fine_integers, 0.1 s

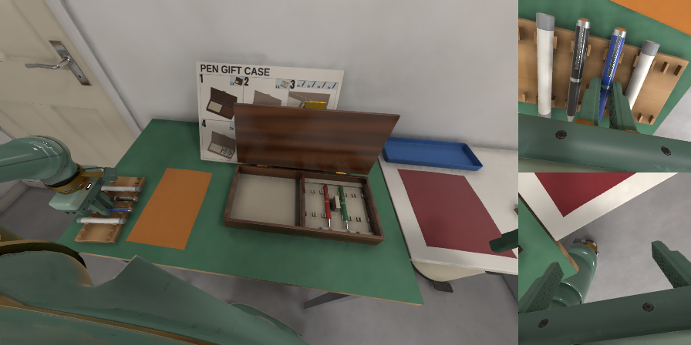R 429 -387 153, 0 0 -100, 0 -100 0, 110. L 225 515 28, 0 0 -100, -93 -36 0, 12. Base. Head 23 52. Camera 160 29 506, 57 24 -79, 39 -92 0
42853,-38678,15344,31401,-4,3,11000,22478,51459,2794,-25945,17697,85,1214,0,0,0,4001,9079

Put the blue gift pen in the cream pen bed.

42858,-38688,15347,31403,-5,1,11000,22708,50996,5208,-26108,17452,81,815,1,1,-2,3999,9079
